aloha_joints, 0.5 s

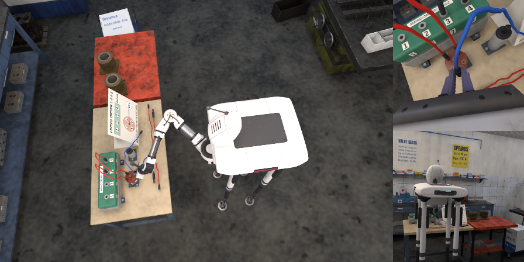R joints 54 109 -100 121 65 -70 92, 777 3 187, 55 -16 -82, -28 -96 0, 14. Torso joints 684. Base. Camera 352 579 2018, -2 -42 -91, -99 12 -3
[0.934, 1.898, -1.744, 2.110, 1.131, -1.223, 1.612, 0.13, 0.684, 0.000, 0.000, 0.000]

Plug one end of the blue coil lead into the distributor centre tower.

[1.070, 1.838, -1.798, 2.215, 0.717, -1.010, 1.558, 0.00, 0.683, 0.000, 0.000, 0.000]
